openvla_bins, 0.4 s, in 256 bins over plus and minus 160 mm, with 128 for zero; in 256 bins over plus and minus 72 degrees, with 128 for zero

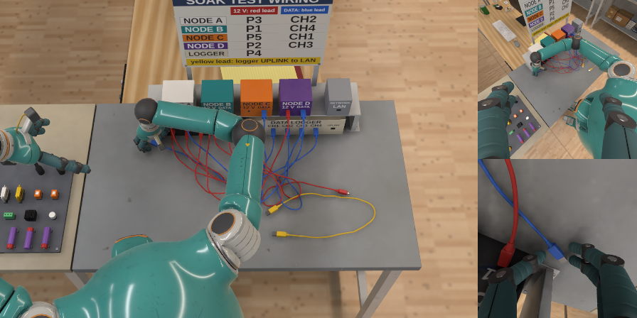R -271 -56 1834, -6 34 94, -84 49 -23, 34, tips 0 -26 145, 12 25 147, -12 25 147. L -371 -25 1202, 46 0 89, 71 61 -37, 126, tips 0 75 145, 12 -74 147, -12 -74 147. Base. Camera 2433, -2 -50 -86

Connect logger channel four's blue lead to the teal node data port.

128 132 126 124 123 120 50 128 133 126 128 123 126 128 123 126 128 128 128 128 128 128 255 128 128 128 128 128 128 128 128 128 128 128 128
